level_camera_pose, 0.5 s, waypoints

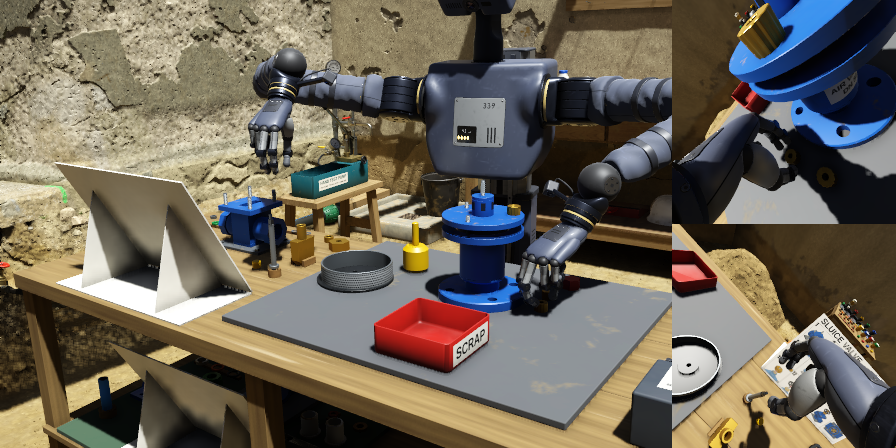R -132 288 1479, 0 100 0, -40 0 -92, 52, tips 15 13 124, 24 80 125, 6 80 125, -10 40 66, -21 39 59. L 347 495 1209, -1 100 0, 90 0 43, 32, tips 15 -23 125, 24 -71 126, 6 -70 124, -10 -41 61, -22 -40 55. Camera 536, -1 27 96, 100 5 0
R467572620500600500460500408052t500500500i500500500m500500500r500500500l500500500 L587624552499600500590500543032t500500500i500500500m500500500r500500500l500500500

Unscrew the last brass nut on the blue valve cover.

R467572620500600500460500408051t500501500 L586594555500600500554500584037t500503499i500498499m500497501r500500503l500500503
